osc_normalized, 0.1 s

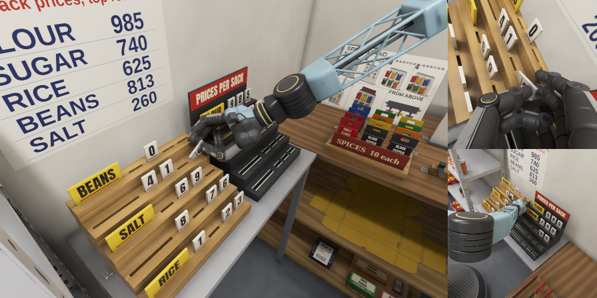R 703 -282 955, 75 29 -59, 62 -61 49, 0, tips 0 7 165, 30 33 179, 0 29 179, -30 -25 119. Camera 456 196 1364, 29 -74 -61, -93 -37 1

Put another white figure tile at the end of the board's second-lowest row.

[0.004, 0.001, 0.020, 0.000, 0.000, 0.000, 1.00, 0.000, 0.000, 0.000, 0.000, 0.000, 0.000, 0.000, 0.000, 0.000, 0.000, 0.000, 0.000]
